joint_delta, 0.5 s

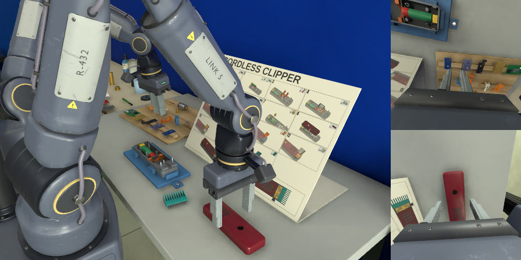R joints -14 18 -31 124 -17 37 89, 348 -298 40, 0 0 -100, -100 2 0, 68. L joints 18 28 38 111 -49 56 54, 439 164 92, 13 1 -99, -11 99 -1, 20. Torso joints 532. Base. Camera 17 -665 469, 50 74 -44, 82 -57 -3

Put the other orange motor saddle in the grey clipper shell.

R500501500501500498500500 L573604477339519580359500 B500500500
